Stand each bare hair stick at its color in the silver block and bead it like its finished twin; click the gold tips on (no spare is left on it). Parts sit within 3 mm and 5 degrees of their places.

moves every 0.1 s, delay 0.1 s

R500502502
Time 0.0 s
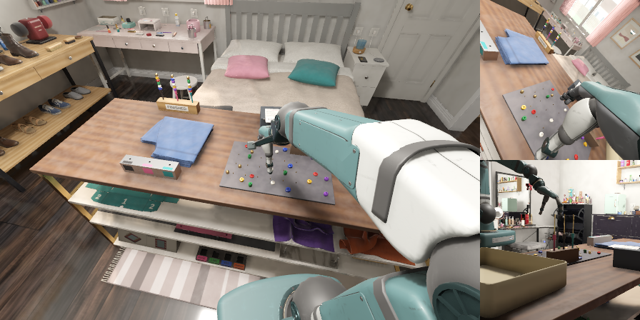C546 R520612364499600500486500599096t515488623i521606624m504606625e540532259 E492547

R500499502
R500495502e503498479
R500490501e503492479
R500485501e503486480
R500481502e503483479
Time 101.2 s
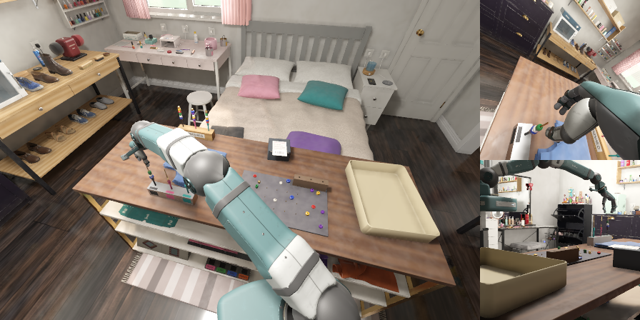C546 R400656402500600500431499572039t515518625i523578627m506567622e482586328 E492547

Rt501471498i493528497m500476459
Rt501478497i494519496m501488467
Rm501499480
Rm501500490
hold
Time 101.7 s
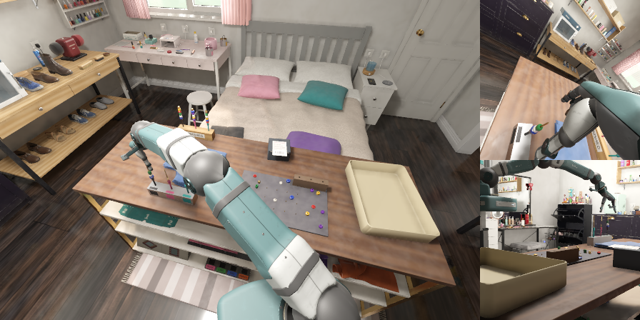C546 R400656402500600500431499572070t515489623i515602625m506544577e482586328 E492547

Rm500499497
hold
R507501509499500501500t500515501i500491500
R519501511499503501500t500517499i500488500
R533502513498506502500t500516496
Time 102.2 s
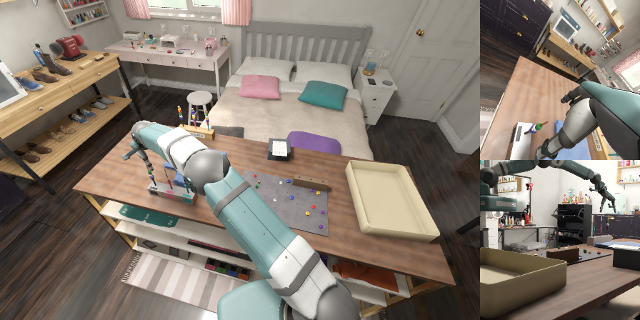C546 R403656403499600500432499573054t516499624i515594626m506543574e484583328 E492547

R545504514498508503500t500512489i500489489
R551506515498509503500t500512484i500488482
R553509515497510503500t501511487i501489484
R554512516497511502500t501513492i501491491
R554516516497511503500i501494499
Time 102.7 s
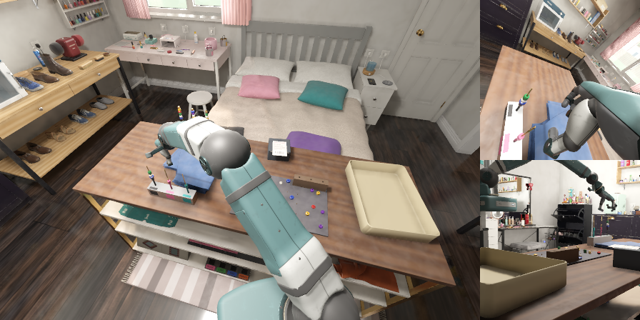C546 R427660407494600498447499585027t517518607i516576608m506543574e495570328 E492547

R553518515498511503500t500503499i501497499m500500499
R553521514498510503500t499498500i500497500m500501500
R552523514498510502500t499500500i501496500m500500501
R551523514498511503500t500501500i500496500m500500501
R551524514499511503500t501503500
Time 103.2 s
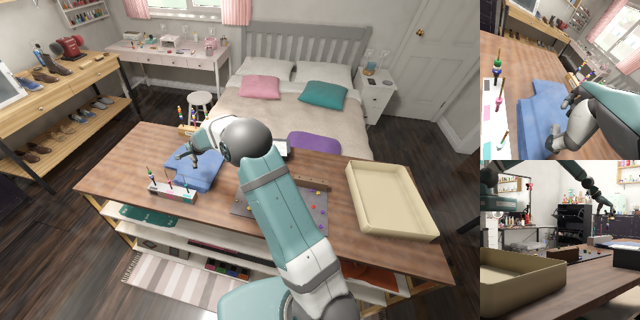C546 R452670412488599497466499594019t516522607i517570608m506544575e504567332 E492547

R551524513499511503500t501502499i500498499m500500499
R551524512499511503500t500501500i500499500
R550524512499511503500i500498499
R550524512499511503500t500501500i500500501
R550524512499511503500i500501500m500500501
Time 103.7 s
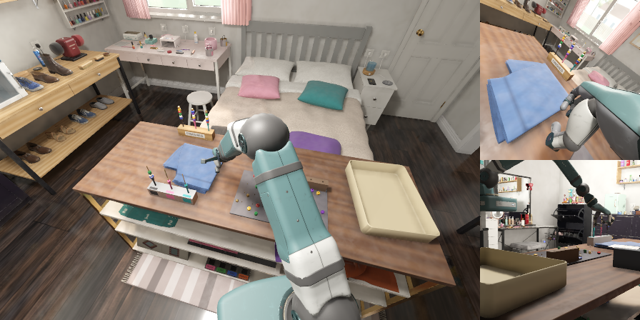C546 R477682416483598499487499599016t517524606i517568607m506544574e513569338 E492547

R550524511500511503500i500501500
R550525511500512503500
R549524511500512503500
R549524510500512503500
R548524509500511502500
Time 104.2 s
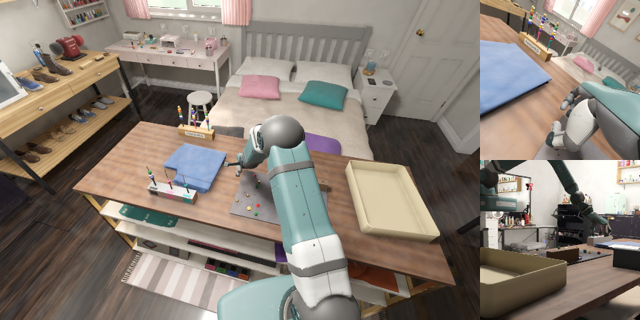C546 R502694421477597503510499599016t517525606i517569607m506544575e524575344 E492547

R545523509500511502500
R539520509501510502500
R529516507501507501500
R520511505500505501500
R512507504500503500500
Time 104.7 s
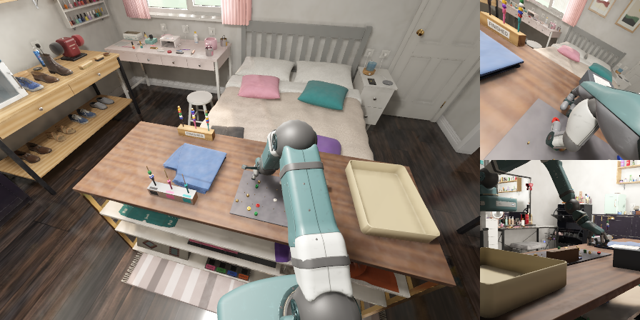C546 R519703424475597507524499597016t517525606i517569607m506544575e531581348 E492547

R506505503
R502503502500501500500
hold
R500502502
hold
hold
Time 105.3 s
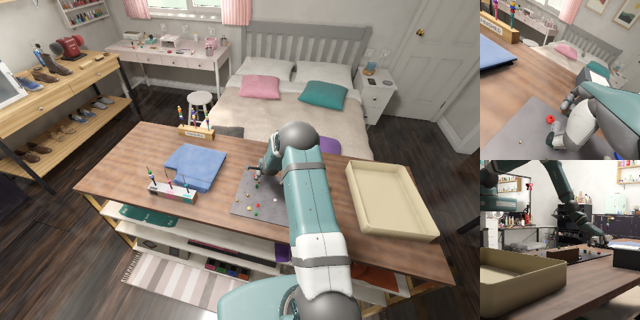C546 R522704424475596508527499596016t517525606i517569607m506544575e533582349 E492547

hold
R500502502
hold
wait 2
R494510504500499500500
R490518505500498500500
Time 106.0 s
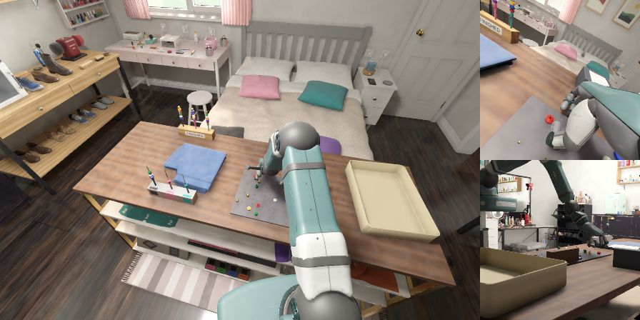C546 R521705425475596508526499596016t517525606i517569607m506544575e533583350 E492547

R492519505
R496515503
R498511502
R499509502
hold
